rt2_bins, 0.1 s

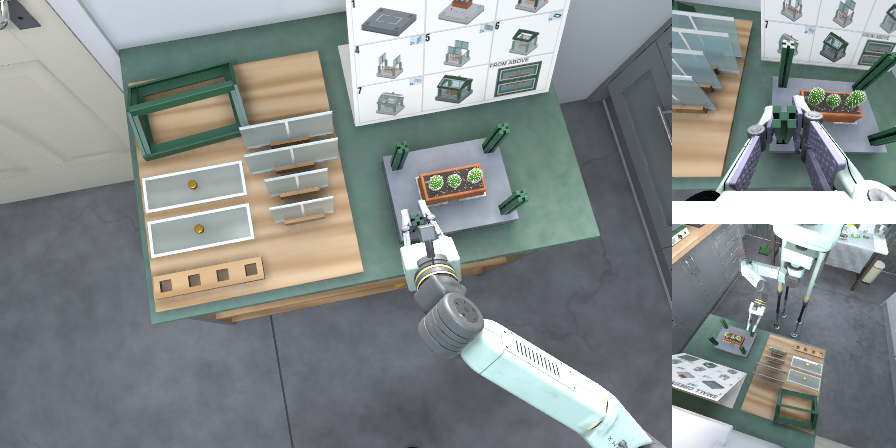R 719 -77 137, 78 2 -62, 11 -99 11, 19. Base. Camera 519 84 1035, 22 -2 -98, -8 -100 1

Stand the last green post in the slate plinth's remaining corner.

0 128 128 127 128 128 128 236 128 128 128
